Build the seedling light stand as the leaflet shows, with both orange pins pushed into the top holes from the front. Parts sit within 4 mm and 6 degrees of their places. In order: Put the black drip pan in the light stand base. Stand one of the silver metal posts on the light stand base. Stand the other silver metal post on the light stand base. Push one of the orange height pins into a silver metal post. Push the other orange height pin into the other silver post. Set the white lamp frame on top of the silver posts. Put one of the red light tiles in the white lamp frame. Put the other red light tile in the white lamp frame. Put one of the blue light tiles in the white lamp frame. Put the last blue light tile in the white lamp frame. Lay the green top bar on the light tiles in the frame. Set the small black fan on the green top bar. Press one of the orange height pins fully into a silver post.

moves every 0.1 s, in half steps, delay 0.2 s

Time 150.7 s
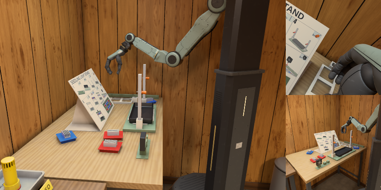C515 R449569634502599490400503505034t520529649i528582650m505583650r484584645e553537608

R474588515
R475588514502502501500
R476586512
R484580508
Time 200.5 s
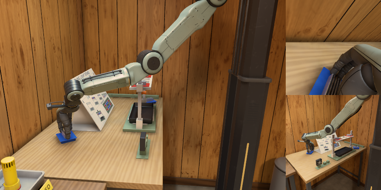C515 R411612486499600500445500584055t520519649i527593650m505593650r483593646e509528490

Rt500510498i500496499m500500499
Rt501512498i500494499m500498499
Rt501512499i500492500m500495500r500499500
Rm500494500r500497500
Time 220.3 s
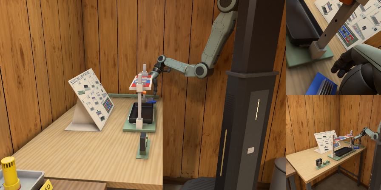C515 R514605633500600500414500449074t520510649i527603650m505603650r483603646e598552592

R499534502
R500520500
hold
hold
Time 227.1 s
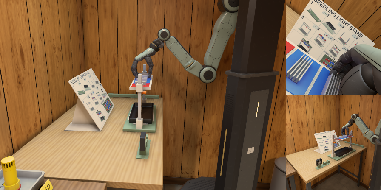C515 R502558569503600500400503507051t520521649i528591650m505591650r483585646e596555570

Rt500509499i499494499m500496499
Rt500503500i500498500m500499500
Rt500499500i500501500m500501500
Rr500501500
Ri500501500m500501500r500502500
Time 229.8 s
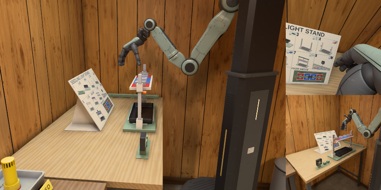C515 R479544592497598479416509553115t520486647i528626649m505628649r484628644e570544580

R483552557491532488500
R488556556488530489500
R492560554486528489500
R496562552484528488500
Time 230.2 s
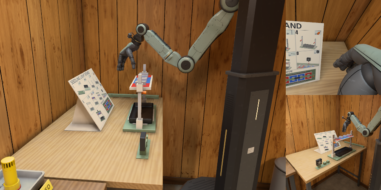C515 R474555604500596471432521570115t520484646i527623650m505628648r484629644e567541585

R499564552483528490500
R504566552483528490500
R507568558486528489500
R510566564490530490500
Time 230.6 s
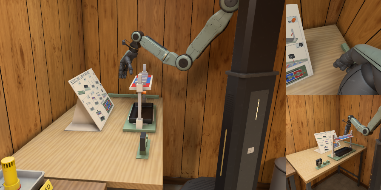C515 R473569615501591458451537579115t520484646i527623650m505628648r484629644e566539591

R512560571500532493500
R515554573510532493500
R517544572518530493500
R516534569522528494500
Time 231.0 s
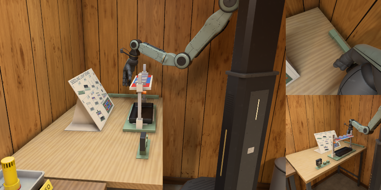C515 R475583630497588453473544586115t520484646i527623650m505628648r484629644e565538596

R516530566526526495500
R515532563528524496500
R516542559526522495500
R512554554524520495500
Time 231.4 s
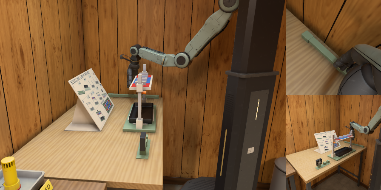C515 R479591646493595469494531595115t520484646i527623650m505628648r484629644e565537597

R507554538517514497500
R504544518511508498500
R501526506
hold
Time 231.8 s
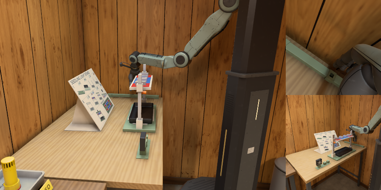C515 R481603657493598483508518598115t520484646i527623650m505628648r484629644e564536598

hold
hold
R501516498
R501530498
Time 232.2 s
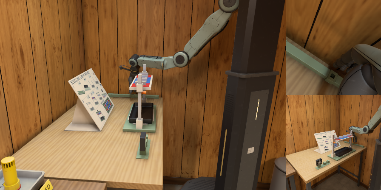C515 R481605657493599485508516598115t520484646i527623650m505628648r484629644e564536598

R501536498
R501532498
R502522491497498500500i500508497
R499508484494498501500i500509496
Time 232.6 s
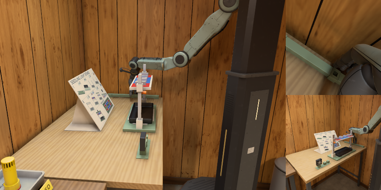C515 R481611657494599485508516598115t520484646i527624650m505628648r484629644e563535598

R498500479492500501500i500508496
R498496476492500501500i500505497
R499496477493500500500i500505496
R498496479493500500500
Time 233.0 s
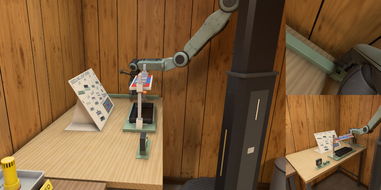C515 R481613653493598480508520598115t520484646i527629648m505628648r484629644e564536597

R500496487494500501500i500500498
Ri500497501m501500500
Ri500496503
hold
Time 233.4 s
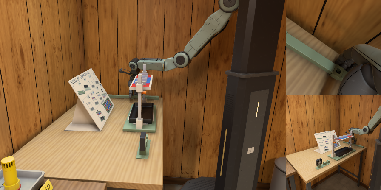C515 R481612649493597476507524597115t520485646i527632645m505629648r484629644e564537596

hold
hold
R500500507503498500500t500502501i500498501m500498501r500498501
R500498513503496500500i500498501m500499500r500495501
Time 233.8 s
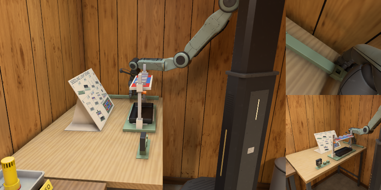C515 R481612649493597476507524597115t520485646i527628647m506629648r484629644e564537596

R502500514503498500500t500500501m500499501r500499501
R502502514504500498500t500502501i500496501m500497501r500497501
R502504511504500498500t500506502i500496501m500493501r500495500
R501504508504500501500i500495502m500494501r500493500
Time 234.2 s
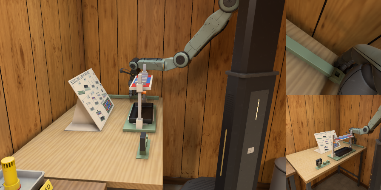C515 R481612652494597478506522597115t519485647i527626648m506628649r484626645e564536597

R500504507504500501500t500508501i500494501m500494500
R500502507504500498500t500509500i500491500m500493500r500495500
R501502508504500498500t500510500i500489500m500491500r500495500
R500504510504500501500t500505500i500491499m500494500r500494500
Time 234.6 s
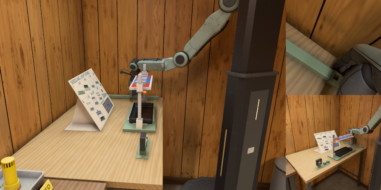C515 R481613654494598481506519598107t520494649i527619651m506620650r484619645e563535598

R500504510504500501500t500505500i500495500m500495500r500492500
R500502510506500499500t500506500i500495500m500494500
R502502511i500494500m500491500r500493500
R500502510504500498500t500506500i500493500m499490500r500494500
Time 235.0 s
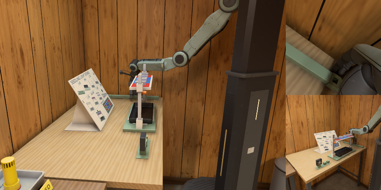C515 R481614656495599484506516598090t520501649i527608650m506612650r484612645e563535598

R500502510506500499500t500508500m499489500r499492500
R501502508t500506500i500494500m500495500
R502504507503500500500t500507500i500495500m500495500r500493500
R500502507503500500500t500508500i500494500m500494500r500494500
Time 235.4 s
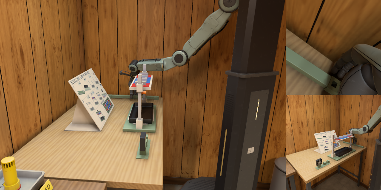C515 R481614659495599488506513599071t520510649i527601650m505599650r484602645e562534598

R501502506503500500500t500510500i500495500m500491500r500492500
R500502503t500509500i500495500m500495500r500495500
Rt500503500i500495500m500495500r500495500
Rt500502500i500495500r500496500
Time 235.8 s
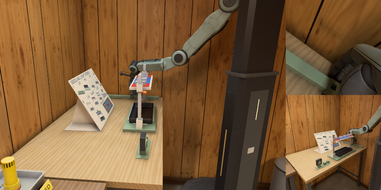C515 R482615660496599489506511599054t520520649i527594650m505591650r484594645e562534599

Ri500499500m500499500r500494500
Rt500506500i500497500m500498500r500494500
Rt500501500m500497500r500498500
Rt500504500i500494500m500494500r500497500
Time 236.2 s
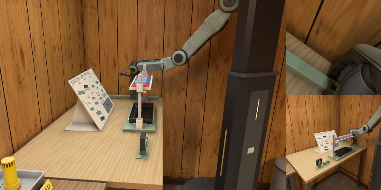C515 R482615660496599490506511599047t520523649i527590650m505589650r484588645e561534599

Rt499505500i500492500m500492500r500495500
Rt500509500i500490500m500490500r500491500
Rt500511500i500489500m500494500r500490500
Rt500509500i500495500m500501500r500495500
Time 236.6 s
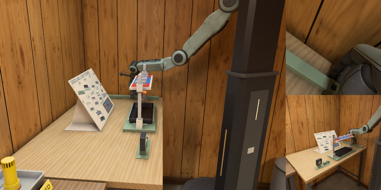C515 R482615660496599490506511599037t520527649i527584650m505583650r484584645e561534599

Rt500501499i500499499m500499499r500495500
Rt500506498i500497499m500497499r500499500
Rt501510497i500493498m500495499r500498499
Rt501513497i500493498r500498499
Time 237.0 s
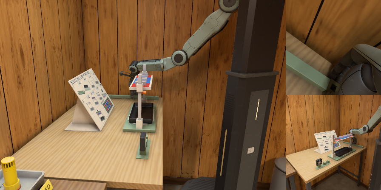C515 R482615660496599490506511599028t520532649i527578650m505579650r484576646e561534599

Rt501514497i500492498m500496499
Rr500499500
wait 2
R502480501
R500460500500498500500
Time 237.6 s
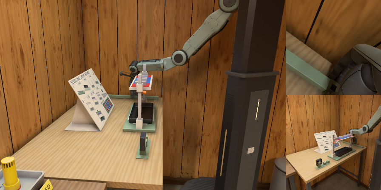C515 R482615660496599490506511599026t520533649i527577650m505578650r483575645e561534599

R499440494493488502500
R498430489488480503500
R500438487482474504500
R498452486479470505500
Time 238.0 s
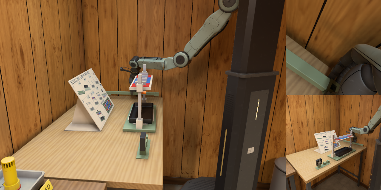C515 R481603659495599485498515599026t520533649i527578650m505578650r483575645e566537598

R497462483479470505500
R497468483479470505500
R494468481481468506500
R494466478482468507500
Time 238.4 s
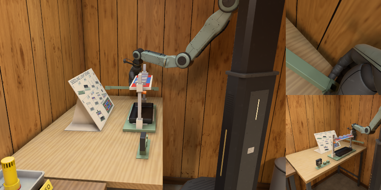C515 R481594654497595469475529592026t520533649i527578650m505578650r483575645e568538601

R493464470484468505500
R487460463486468505500
R482454454491466506500
R480448446495464506500
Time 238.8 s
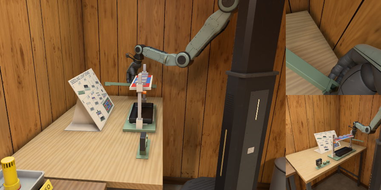C515 R479586647502591458452537579026t520533649i527578650m505578650r483575645e568537603

R476444438500464507500
R474442431502466507500
R470440426507466508500
R468438422510466507500
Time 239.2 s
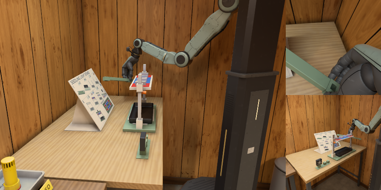C515 R474574634509591460431535563026t520533649i527578650m505578650r483575645e566536600

R467440423511466508500
R469442427510468507500
R469444430508466506500t499512497m501495499r501498499
R467448433508466506500
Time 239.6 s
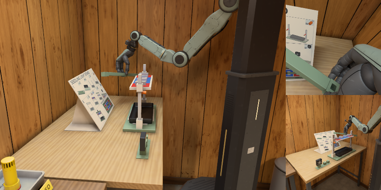C515 R468563619512595470416526548026t520533649i527578650m505578650r483575645e562535596

R468454439505466506500
R469458445505464504500
R467462451503464502500
R465466457502464504500
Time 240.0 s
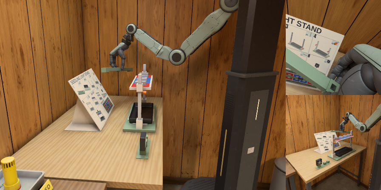C515 R460551604515597480404520522026t520533649i527578650m506578650r484575645e554530591

R466468458504464505500
R468466459507466508500
R468464459508466509500
R467464461507466510500
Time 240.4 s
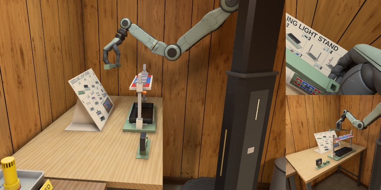C515 R452543595516598489401516495026t520533649i527578650m506578650r484575645e546523589

R468464459506466509500
R469460457504466508500t500513497r500499500
R471458459502466507500
R475458459502468504500
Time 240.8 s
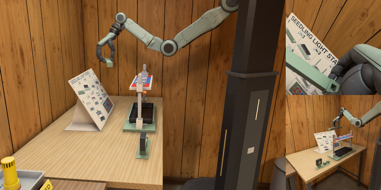C515 R445535586512599498405511470026t520533649i527578650m506578650r484575645e539516586

R483464465500474503500
R489474474500482503500
R494486488500492500500
R498494499500498500500
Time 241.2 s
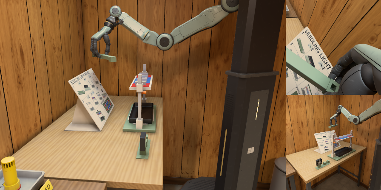C515 R440528578510600501413509451026t520533649i527578650m506578650r484575645e534508585

hold
hold
hold
B496500498
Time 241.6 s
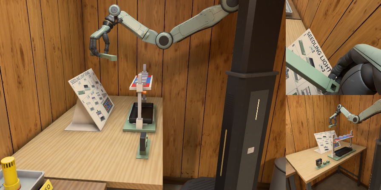C515 R440528578510600501414509451026t520533649i527578650m506578650r484575645e533507584

B490500493
R502498497 B483500487
B475500483
B468501478
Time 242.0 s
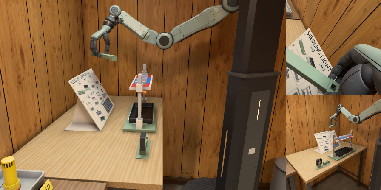C515 R442528579510599501413509452026t520533649i527578650m506578650r484575645e536508583

R504496498 B463501474
B457501471
B452501468
B448502464
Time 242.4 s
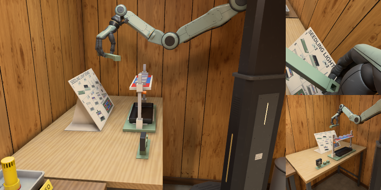C515 R451528578510600500409509459026t520533649i527578650m506578650r484575645e545508575

B444502461
R501498498 B441502461
B439502459
B438503458
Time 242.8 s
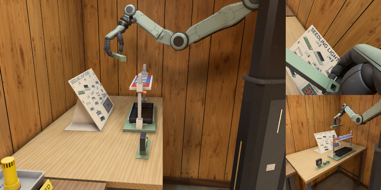C515 R464528575510600499405509470026t520533649i527578650m506578650r484575645e557508561

B437503457
B438503459
B439502460
Rt501512497m500495498 B442502462
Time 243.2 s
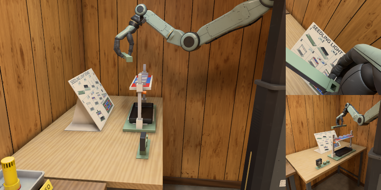C515 R479528571510600498402509483026t520533649i527578650m506578650r484575645e569508545

B444502462
B448502464
B452502468
B458502472
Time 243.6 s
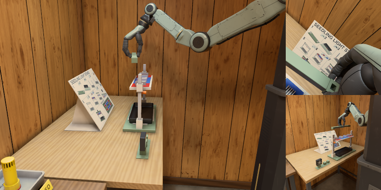C515 R491527565509600497401509495026t520533649i527578650m505577650r484575645e577508529

B463501477
R499500502 B469501481
B476501484
R499500502 B483501489
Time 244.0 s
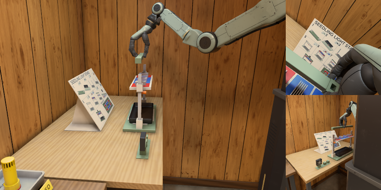C515 R499527560509600496400509503026t520533649i527578650m505577650r484575645e582508517

B490501494
hold
hold
hold
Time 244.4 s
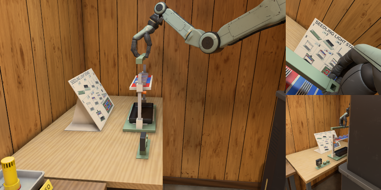C515 R500527558509600496401509505026t520533649i527578650m505577650r484575645e583508513

hold
hold
hold
hold
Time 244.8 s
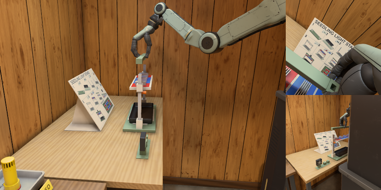C515 R501528558509600496401509505026t520533649i527578650m505577650r484575645e583508514

hold
R526500499 B500500500
R554498495502498501500
R573498492503498502500
